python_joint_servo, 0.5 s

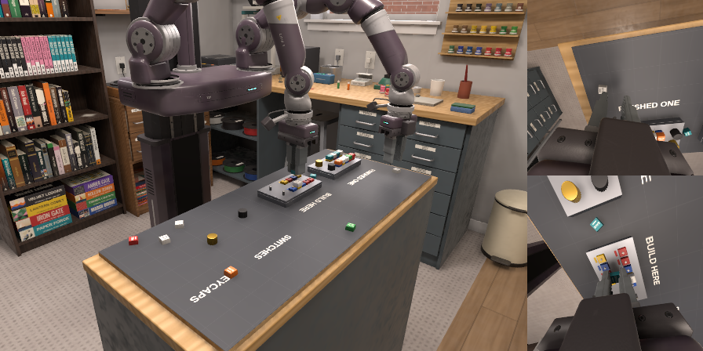R joints -28 33 34 94 -1 18 -53, 388 -14 915, 1 0 -100, 99 -14 1, 17. L joints 7 53 20 71 0 36 -26, 535 252 908, 0 0 -100, -32 -95 0, 27. Torso joints 799. Base. Camera 917 -755 1283, -60 69 -40, 75 66 1
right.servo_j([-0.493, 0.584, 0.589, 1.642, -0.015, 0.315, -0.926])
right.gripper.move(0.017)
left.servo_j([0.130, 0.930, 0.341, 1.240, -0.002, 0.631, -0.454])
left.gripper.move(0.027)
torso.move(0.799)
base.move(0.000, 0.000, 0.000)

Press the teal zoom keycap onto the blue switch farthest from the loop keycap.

right.servo_j([-0.554, 0.573, 0.600, 1.661, -0.007, 0.300, -1.005])
right.gripper.move(0.000)
left.servo_j([0.182, 0.992, 0.310, 1.166, -0.004, 0.664, -0.386])
